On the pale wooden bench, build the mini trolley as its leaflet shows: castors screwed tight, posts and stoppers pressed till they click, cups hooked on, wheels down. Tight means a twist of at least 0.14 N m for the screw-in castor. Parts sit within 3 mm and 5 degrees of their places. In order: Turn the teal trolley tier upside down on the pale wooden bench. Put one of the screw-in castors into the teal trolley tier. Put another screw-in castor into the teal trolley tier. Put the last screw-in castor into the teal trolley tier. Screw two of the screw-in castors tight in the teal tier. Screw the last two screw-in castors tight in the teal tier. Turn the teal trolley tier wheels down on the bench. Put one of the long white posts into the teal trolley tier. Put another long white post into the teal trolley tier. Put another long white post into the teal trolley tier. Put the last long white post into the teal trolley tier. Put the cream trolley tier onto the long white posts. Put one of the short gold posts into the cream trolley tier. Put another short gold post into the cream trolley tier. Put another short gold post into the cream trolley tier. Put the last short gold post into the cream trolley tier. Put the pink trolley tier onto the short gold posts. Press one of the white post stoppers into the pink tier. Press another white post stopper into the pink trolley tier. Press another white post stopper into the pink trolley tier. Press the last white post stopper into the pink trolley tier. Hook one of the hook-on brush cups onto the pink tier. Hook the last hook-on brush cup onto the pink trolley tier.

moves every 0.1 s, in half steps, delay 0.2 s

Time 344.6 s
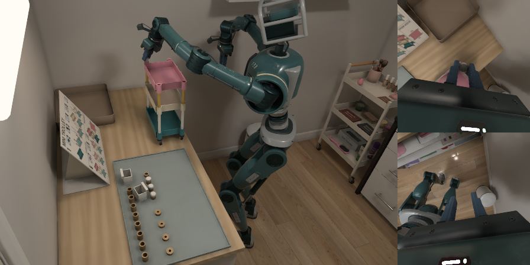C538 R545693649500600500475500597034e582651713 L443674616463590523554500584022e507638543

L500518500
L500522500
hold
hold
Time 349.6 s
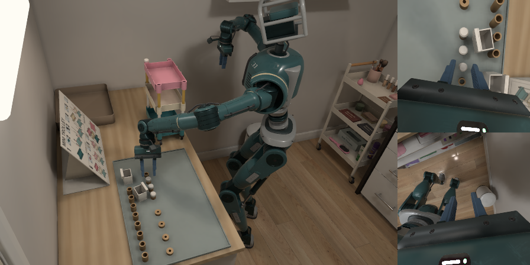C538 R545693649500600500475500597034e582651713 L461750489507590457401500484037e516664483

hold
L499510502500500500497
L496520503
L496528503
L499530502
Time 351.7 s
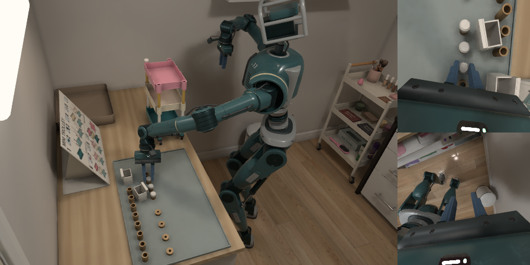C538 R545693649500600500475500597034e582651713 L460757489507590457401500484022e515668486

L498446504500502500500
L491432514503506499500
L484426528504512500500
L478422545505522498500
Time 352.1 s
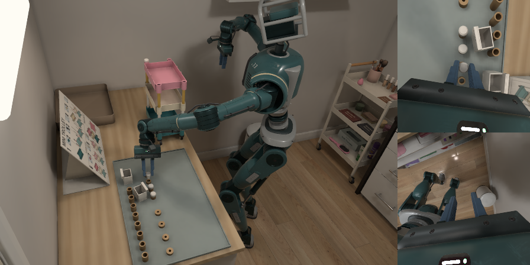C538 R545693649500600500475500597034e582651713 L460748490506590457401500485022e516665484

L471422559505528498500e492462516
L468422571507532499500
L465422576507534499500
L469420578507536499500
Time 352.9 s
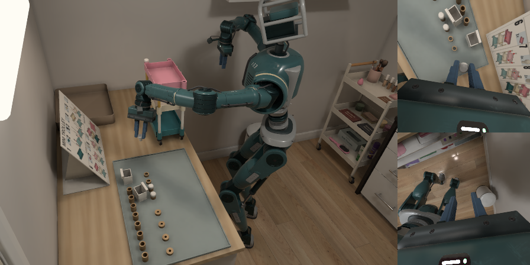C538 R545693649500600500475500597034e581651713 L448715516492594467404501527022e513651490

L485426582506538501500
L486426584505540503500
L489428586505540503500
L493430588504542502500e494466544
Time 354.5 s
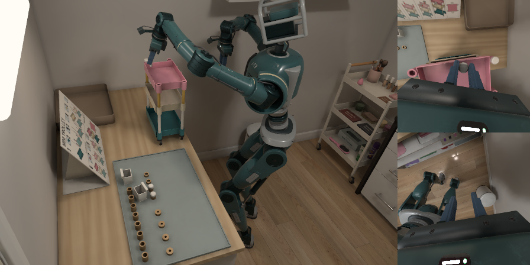C538 R545693649500600500475500597034e582651713 L452664593467594508504493600022e509631525

L563490595499560511500e506490529
L564498587498556513500e505494527
L563506577499552511500
L550518558498540508500
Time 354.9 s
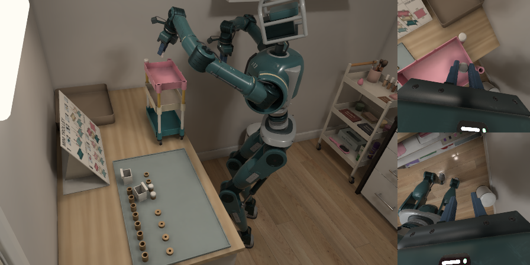C538 R545693649500600500475500597034e582651713 L464661613466592521545496589022e509629532

L533526538499526506500
L517526519501514503500
L507520508
L500510500
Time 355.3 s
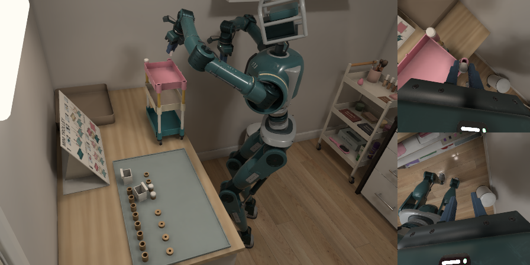C538 R545693649500600500475500597034e582651713 L474665624467590529566500575022e509630536

hold
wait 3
L497502501
L496506505
L491510509498500499500
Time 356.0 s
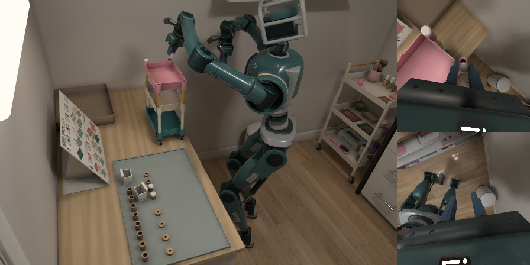C538 R545693649500600500475500597034e582651713 L474667624468590530567499574022e508632535

L488512512
L488510510
L492506507
L496504503
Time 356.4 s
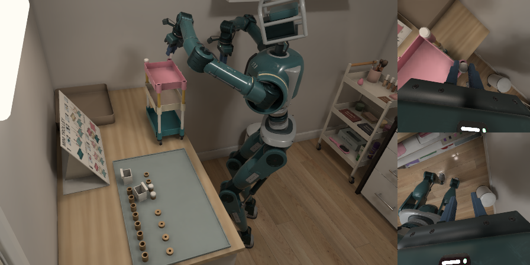C538 R545693649500600500475500597034e582651713 L472669625468590529567500574022e508633538

L498506499
L500510500
L500512500
L500512500
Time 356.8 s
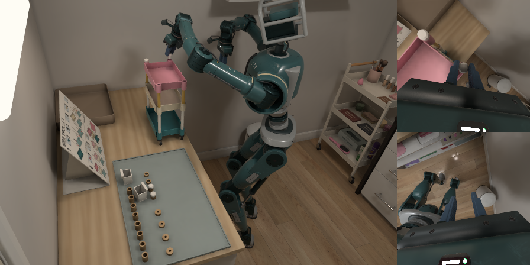C538 R545693649500600500475500597034e582651713 L471670626468590529567500574022e508633539

L500510500
L500508500
hold
hold
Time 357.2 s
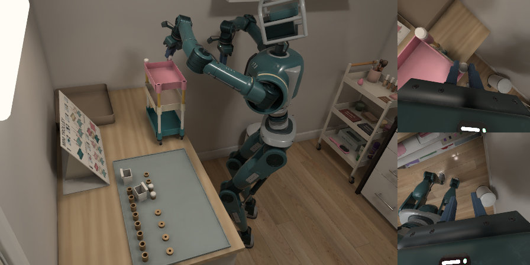C538 R545693649500600500475500597034e582651713 L471672626468590529567500574022e507634538

hold
L500506500499500502500
L500512500
L498516499
L498516499
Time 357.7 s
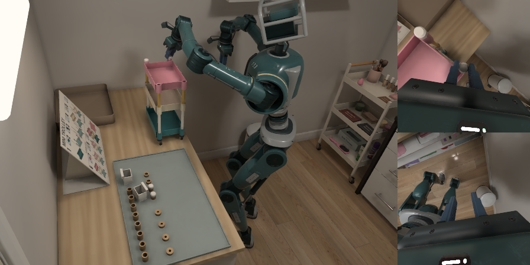C538 R545693649500600500475500597034e582651713 L471673626468590529567500574022e507635538

L500518500
L500520500
L498520499
hold
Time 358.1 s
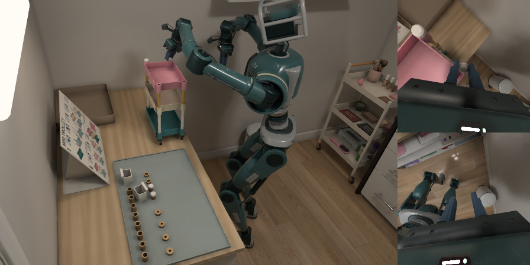C538 R545693649500600500475500597034e582651713 L471675626467590530567500574022e507636538

hold
L498510499
L501502498498500499512
L500500500498500499500
L500498500
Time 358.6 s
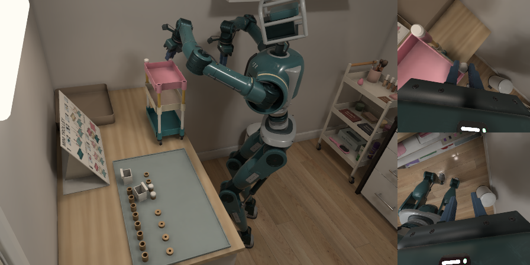C538 R545693649500600500475500597034e582651713 L471676626467590530567500574022e507636538

hold
hold
hold
L500494500
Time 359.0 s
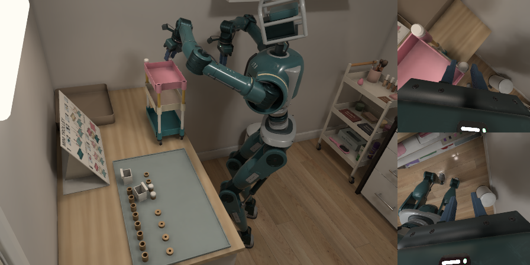C538 R545693649500600500475500597034e582651713 L472675626467590529567501574034e507636538

L500484500
L500472500
L500460500
L500452500
L500452500500500500503
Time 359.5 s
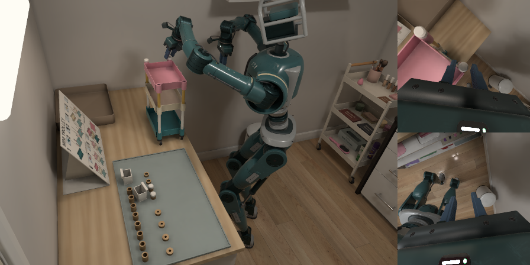C538 R545693649500600500475500597034e582651713 L471672626467590529567501574034e507634538

L500460500
L500472500
L500484500
hold
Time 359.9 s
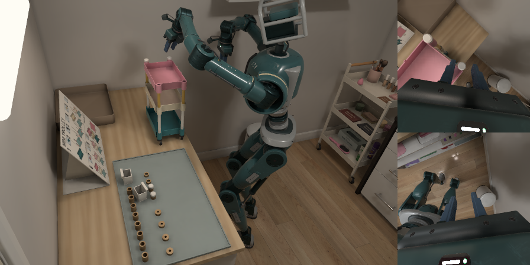C538 R545693649500600500475500597034e582651713 L471663626467590529567500574037e509631540

hold
hold
B501500504
L500500500 B504502515
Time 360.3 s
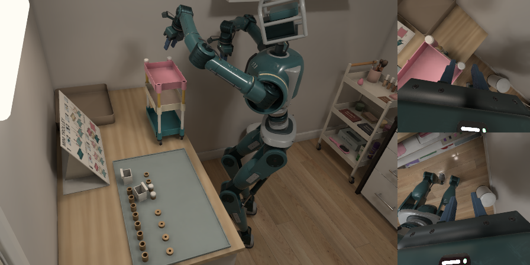C538 R545693649500600500475500597034e582651713 L471661626467590529567500574037e510630540

B509504531
B513506546
B517508559
B519509568
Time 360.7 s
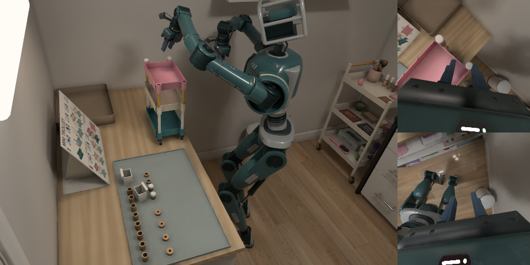C538 R539693645500600500470500595034e574651711 L467661618465590527563501578037e510630536

B520510574
B520510574
B519509570
B517508563
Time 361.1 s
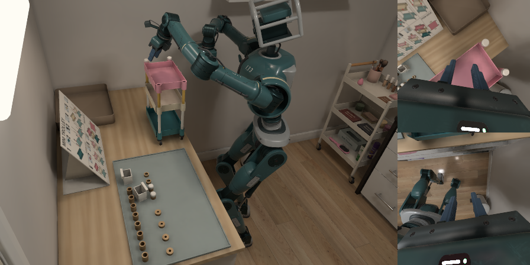C538 R519693629500600500451500587034e543651701 L454661588461590520546500589037e512630517

B514507552
B511505538
B506502522
hold
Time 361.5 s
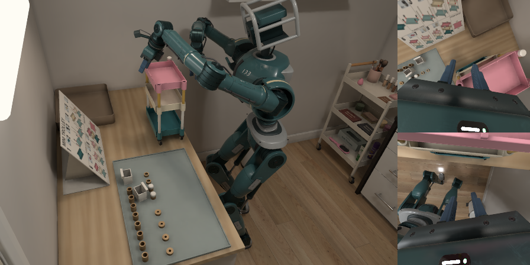C538 R505693612500600500437500578034e514651686 L447661560458590513530500595037e518630499

hold
hold
hold
hold
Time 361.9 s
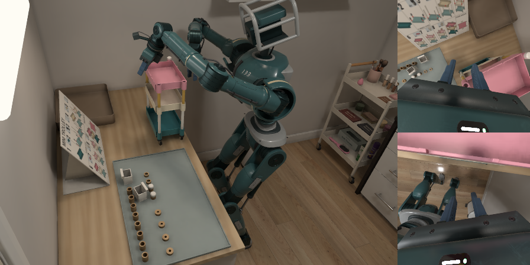C538 R503693610500600500435500576034e508651682 L447661557458590512528501596037e519630496

hold
hold
L502510492500498500500
L503522479499496497500
L506540461500492496500
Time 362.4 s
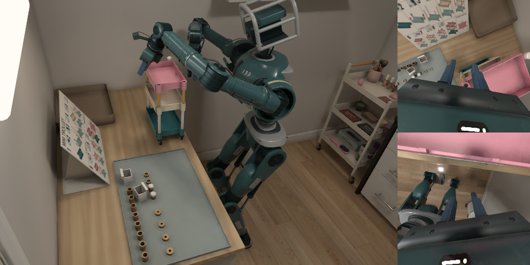C538 R503693609500600500435500576034e508651682 L447661557458590512528501596037e519630496

L509556444498488495500
L514574431499486493500
L515584423500484491500
L515586418500482491500
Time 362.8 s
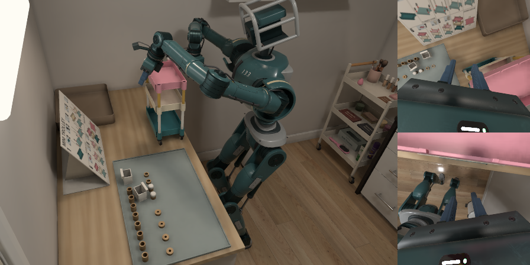C538 R503693609500600500435500576034e508651682 L449670548460591508521501598037e520633490

L516586417498482490500
L517586419498482490500
L517586419500482491500
L516584421499484493500
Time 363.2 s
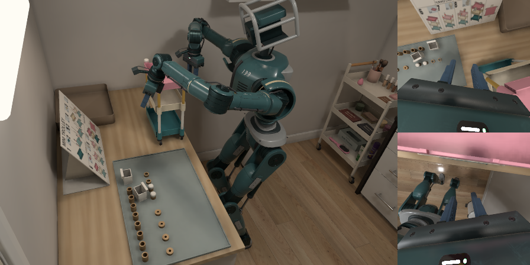C538 R503693609500600500435500576034e508651682 L452688531465594503509500600037e524640477

L515586418500484491500
L517586419500482491500e523534462
L516588417500482491500e527532462
L517586419500482491500e525534468
